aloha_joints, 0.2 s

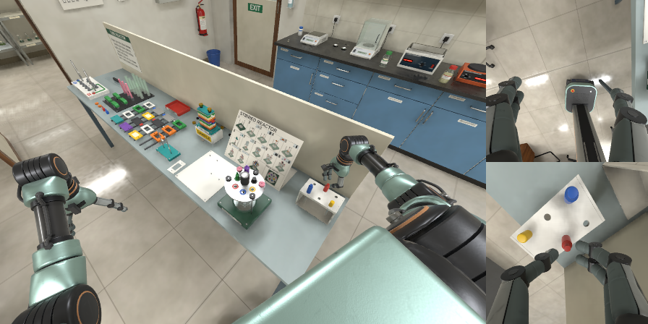R joints 6 53 60 55 -74 -9, 404 -646 188, 6 -1 -100, 96 -27 6, 24, tips 0 -21 145, 12 20 147, -12 20 147. L joints 39 -2 73 -2 -112 91, 603 216 322, 0 0 -100, 0 -100 0, 126, tips 0 75 145, 12 -74 147, -12 -74 147. Torso joints 933. Base. Head -29 47. Camera 123 -41 908, 59 -33 -74, -49 -87 0
[0.682, -0.043, 1.274, -0.033, -1.950, 1.585, 1.00, 0.000, 0.075, 0.145, 0.012, -0.074, 0.147, -0.012, -0.074, 0.147, 0.099, 0.928, 1.047, 0.967, -1.294, -0.153, 0.19, 0.000, -0.021, 0.145, 0.012, 0.020, 0.147, -0.012, 0.020, 0.147, 0.933, 0.000, 0.000, 0.000, -0.509, 0.827]

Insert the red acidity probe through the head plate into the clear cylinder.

[0.682, -0.042, 1.274, -0.033, -1.950, 1.585, 1.00, 0.000, 0.075, 0.145, 0.012, -0.074, 0.147, -0.012, -0.074, 0.147, 0.101, 0.924, 1.036, 0.965, -1.287, -0.166, 0.19, 0.000, -0.021, 0.145, 0.012, 0.020, 0.146, -0.012, 0.020, 0.147, 0.933, 0.000, 0.000, 0.000, -0.511, 0.826]
